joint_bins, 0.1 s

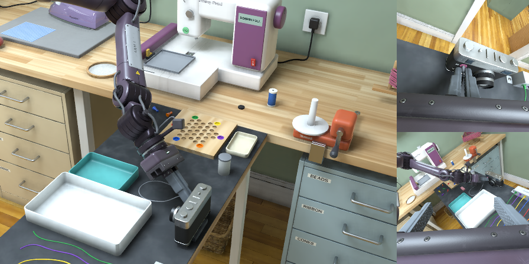R joints 9 55 9 138 -69 23 -94, 360 -86 1119, 13 91 -40, 92 -26 -29, 110. L joints 16 66 -58 107 9 -36 -80, 539 299 813, 80 1 -60, 29 -88 37, 5. Torso joints 735. Camera 1125 -340 1579, -54 62 -56, 74 67 3

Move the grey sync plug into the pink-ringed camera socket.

128 128 128 128 128 128 128 255 128 128 128 128 128 128 128 47 128
